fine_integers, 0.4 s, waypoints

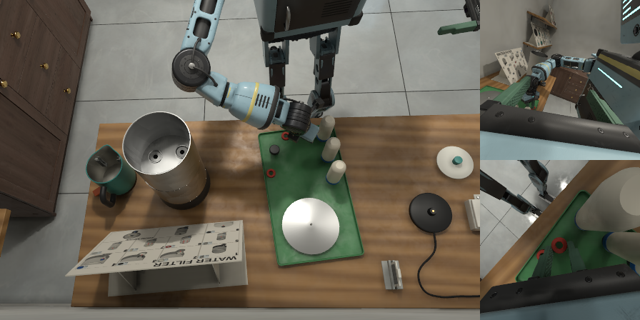R 385 -110 51, -19 19 -96, 68 73 1, 29. L 324 182 470, -7 -99 -9, -99 6 12, 110. Base. Camera 869 -331 1148, -37 1 -93, 18 98 -6
38503,-10963,5102,-10583,-26858,-1601,2921,32383,18166,47034,12837,-12165,10258,11000,0,0,0

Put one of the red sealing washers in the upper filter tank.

39914,-18996,16640,-14816,-26473,-2155,2579,32372,18130,47015,12845,-12165,10253,11000,-5,3,-1
